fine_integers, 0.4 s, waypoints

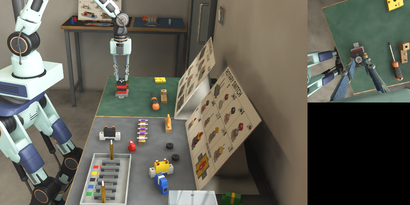R 390 222 96, 0 1 -100, 96 29 0, 30. Base. Camera 956 -1118 681, -25 86 -45, 96 30 2
39033,22180,9579,-18647,-25219,-115,3005,0,0,0

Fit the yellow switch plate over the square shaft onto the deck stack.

39023,22182,10529,-18689,-25251,-9,2896,-11,58,0
